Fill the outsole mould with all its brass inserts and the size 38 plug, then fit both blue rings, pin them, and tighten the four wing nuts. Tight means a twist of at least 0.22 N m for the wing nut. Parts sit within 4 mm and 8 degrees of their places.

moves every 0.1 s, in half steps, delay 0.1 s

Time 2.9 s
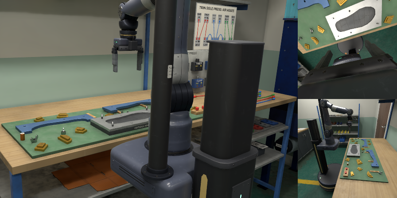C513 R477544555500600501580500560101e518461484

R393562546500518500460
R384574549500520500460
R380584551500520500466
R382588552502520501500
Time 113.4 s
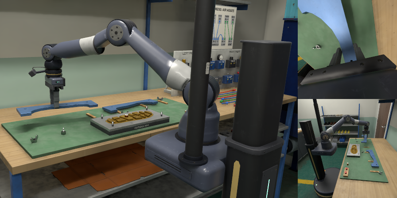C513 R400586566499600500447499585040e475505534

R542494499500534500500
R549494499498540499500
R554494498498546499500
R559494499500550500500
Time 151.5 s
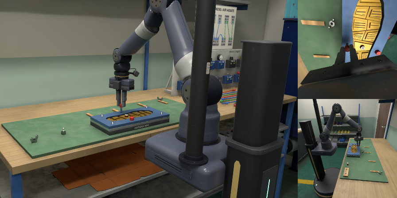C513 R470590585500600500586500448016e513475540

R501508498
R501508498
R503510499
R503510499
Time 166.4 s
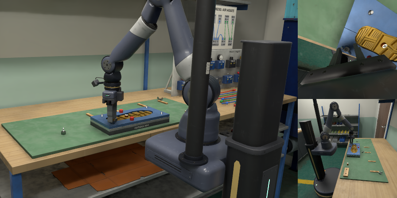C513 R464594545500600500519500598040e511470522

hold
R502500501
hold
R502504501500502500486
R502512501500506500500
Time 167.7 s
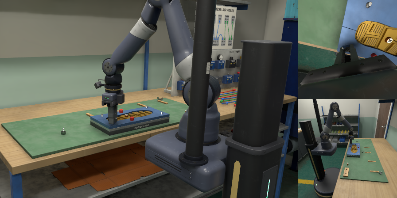C513 R465596544500600500539500592018e510470522

R502502501500584500500
R502502501500584500500
R503502499500574500500
R503502499500556500500
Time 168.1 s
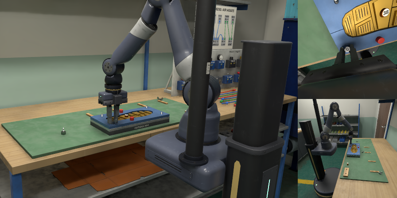C513 R465596544499600500585501553018e510470522

R503502499500544500500
R502502501500542500500
R502502501500542500500
R502502501500542500500
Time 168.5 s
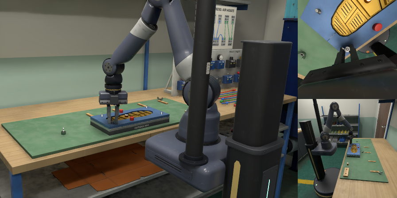C513 R465596544499600500598501519018e510470522

R502502501500536500500
R502502501500526500500
R502500501500490500500
hold
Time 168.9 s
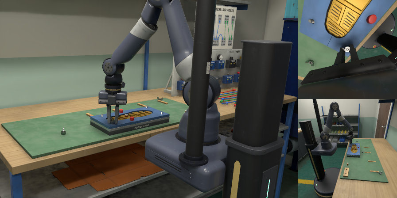C513 R465596544499600500600501497018e510470522

hold
R502500501500498500500
hold
R502500501500498500510
hold
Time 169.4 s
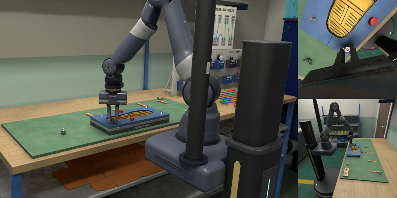C513 R465596544499600500600501504018e510470522

hold
R501498498
R501490498
R503476499
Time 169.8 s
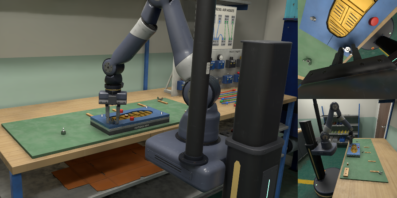C513 R465596544499600500600501504028e510470522

R500466500
R496462499
R478470497500496500500
R452486492500492500500
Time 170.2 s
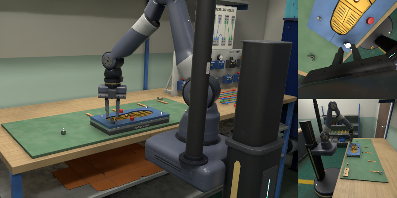C513 R464590544499600500600501504028e514468520

R424498484500488500500
R400500480500484500500
R385502477500480500500
R382508477500480500500
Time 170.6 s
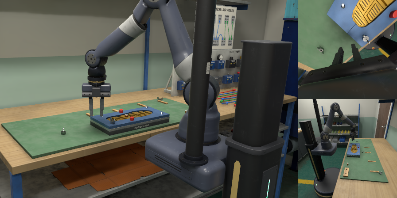C513 R445588540500600500599500515028e506472520

R387516478499482502500
R395526479499482502500
R419526483501486503500
R447522488501492503500
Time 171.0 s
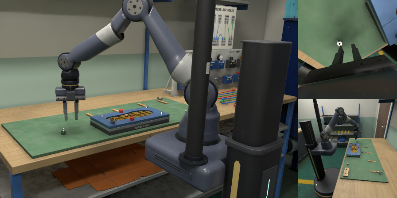C513 R422593535500600500596500528028e489483519

R476512496499496502500
R493504500
hold
hold
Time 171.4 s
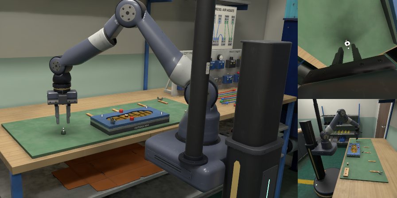C513 R416595534500600500595500531028e484488519

hold
R503520499
R503542499502502501500
R502550501
R503542502
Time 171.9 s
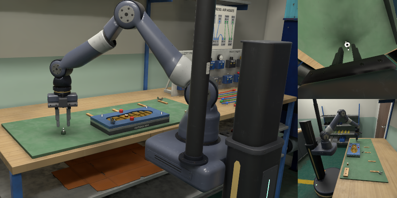C513 R416598534499600500595501531028e482490519

R504526501
R503512499
hold
hold
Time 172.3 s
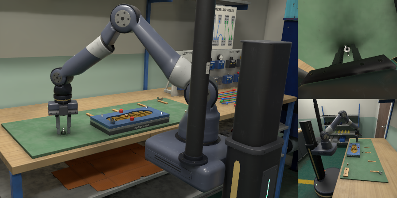C513 R416606534499600500595501530028e479493520

R503498499500500500481
hold
hold
hold
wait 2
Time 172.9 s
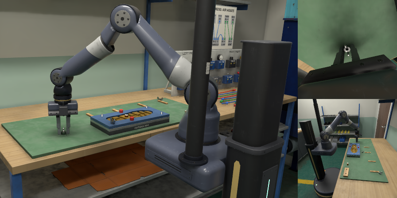C513 R416606534499600500595501530022e479493520

hold
hold
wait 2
R502478501
R503456502
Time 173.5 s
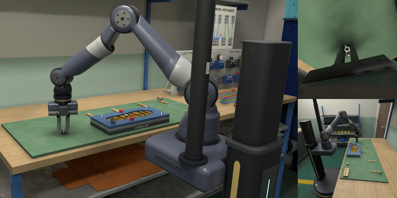C513 R416606534499600500595500530018e479493520

R510434510499496502500
R524424521500490500500
R550432547500478500500
R575452571500468500500
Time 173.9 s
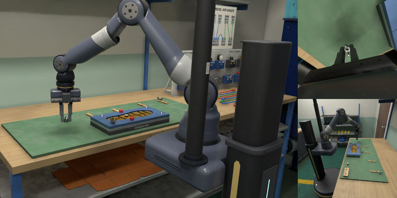C513 R420592538499600500593501535018e486486520

R593474590500462500500
R598494594501460498500
R595510592501460498500
R586520580501464498500
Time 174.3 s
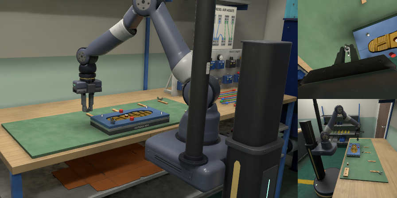C513 R439588557499600500580501560018e498478527

R563522557501474498500
R537518535500486500500
R517510514500494500500
hold
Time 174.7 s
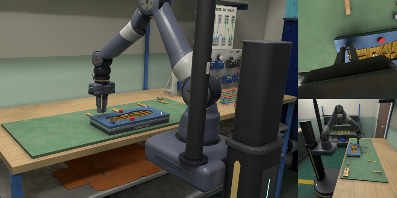C513 R450592568499600500569501573018e503477533

hold
hold
R500500500
R500502500
R501506498
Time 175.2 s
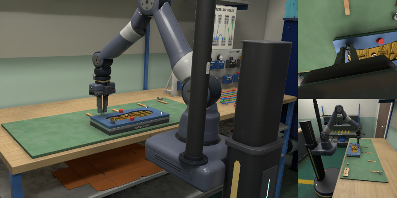C513 R451593568499600500568501573018e503478534

R503508499
R503508499
R503506499
R501506498500506500500
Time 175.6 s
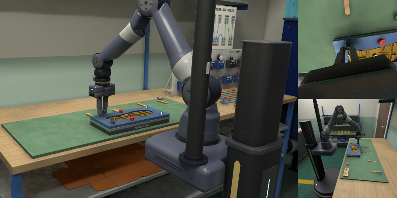C513 R451594568499600500569501573018e502478534

R500504500500534500500
R501500498500566500500
R501500498500582500500
R500500500500584500500
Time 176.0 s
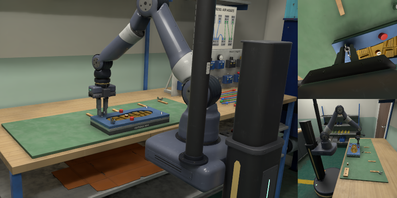C513 R450595568499600500584501554018e502479534

R500500500500584500500
R500500500500584500500
R500500500500584500500
R500500500500578500500
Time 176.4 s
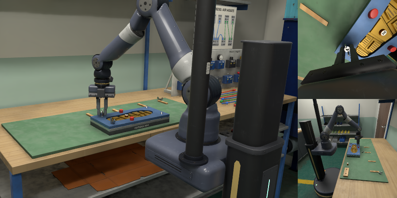C513 R450595568499600500600501494018e502479534

R502500501500550500500
hold
hold
hold
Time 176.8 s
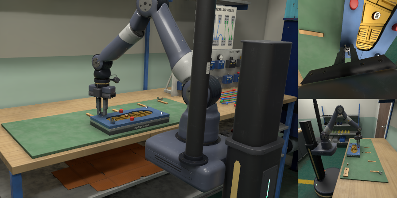C513 R450595568499600500591501458018e502479534

R501500498500500500522
hold
hold
hold
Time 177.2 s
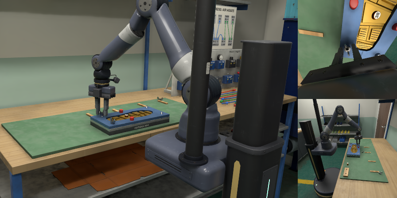C513 R450595568500600500591501457033e501479534

hold
hold
R504492501
R507482500
R516480509500496500500
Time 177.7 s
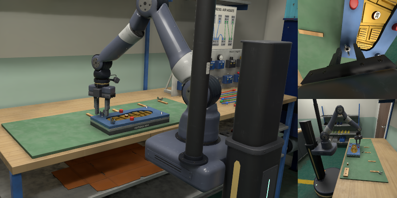C513 R450595568500600500591500458040e502479534

R526490523500486500500
R541498525500480500500
R553500512500478500500
R549498485500476500500
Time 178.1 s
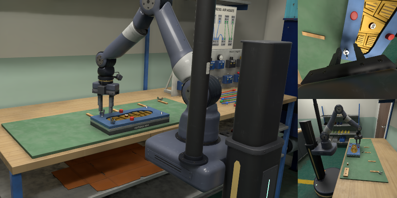C513 R455593572500600500594501465040e505477535

R532498454500478500500
R502498441500478500500
R470500448500478500500
R454500476500478500500
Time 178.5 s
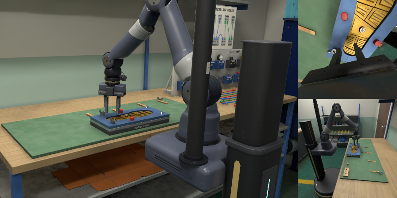C513 R461593565499600501598501482040e509473531

R448500515500478500500
R463500547500476500500
R490500568499478502500
R520498567499478502500
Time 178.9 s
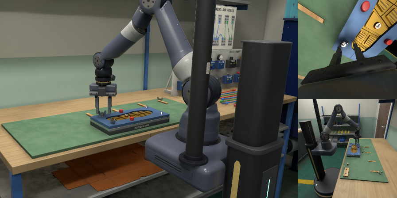C513 R452593566500600501600500499039e504477532

R546498546500478500500
R554500506500478500500
R549500468502478501500
R527498446500478500500
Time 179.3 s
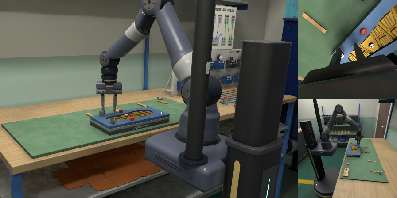C513 R458593575499600500599501515040e507477537

R496498439501478498500
R468500459501478498500
R448500491500478500500
R449500528497478501500
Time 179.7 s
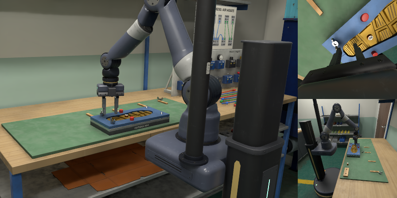C513 R460593565499600501596500530039e507474531

R462500559499478502500
R489500570499478502500
R524498557500478500500
R547498527502478501500
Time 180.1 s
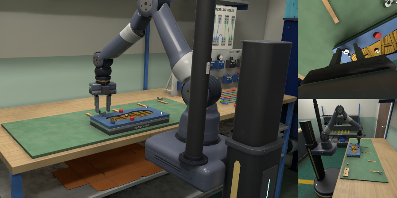C513 R450593572499600500589501545040e502479537

R558498489502478501500
R547498460500478500500
R521498441501478498500
R487500448501478498500
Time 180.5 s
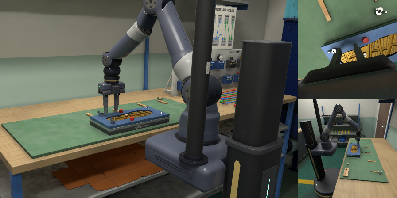C513 R460593574499600500579501561040e508476536

R454500471500478500500
R442500504497478501500
R442500538499478502500
R463500557499478502500
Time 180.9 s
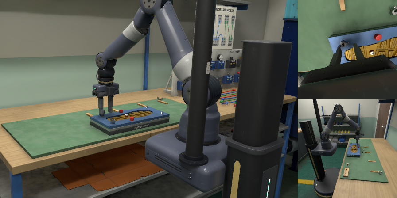C513 R453593568500600500568500573039e504477534

R498500559500478500500
R534498543502478501500
R556498514502478501500
R558498482500478500500
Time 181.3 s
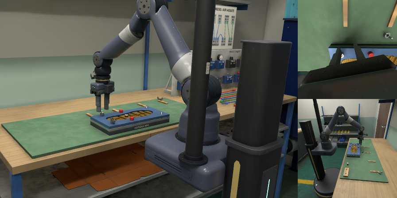C513 R450593578500600500556500583041e502480539

R546498454500478500500
R510498446500478500500
R471498454500478500500
R451500476498482499500
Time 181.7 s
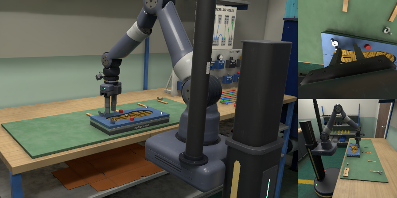C513 R459593573499600500542500591039e507476535

R451500505
R468502512500498500500
R493504495
R509504484
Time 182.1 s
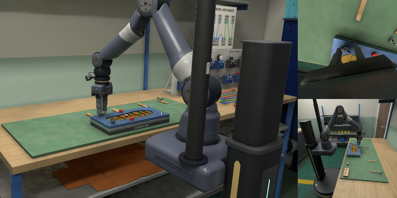C513 R449594570500600500533500595040e502479535

R508502488
hold
R503498499
hold
hold
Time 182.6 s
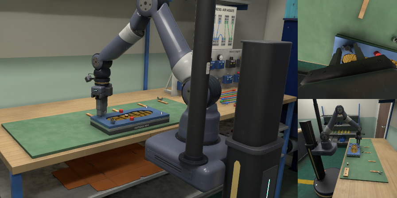C513 R450594568500600500533500595040e502478534

R503506499500504500486
R503512499500508500469
R502510501
hold
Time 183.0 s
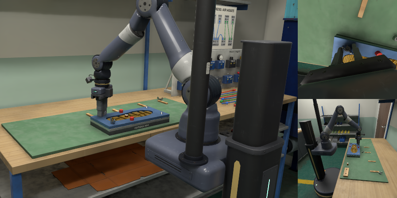C513 R450596568500600500535500594031e501479535

hold
hold
hold
R503500499502506501500
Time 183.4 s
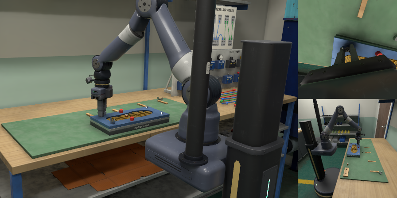C513 R450596568500600500536500593018e501479535

R503500499502534501500
R503500499500564500500
R503500499500580500500
R503500499500582500500
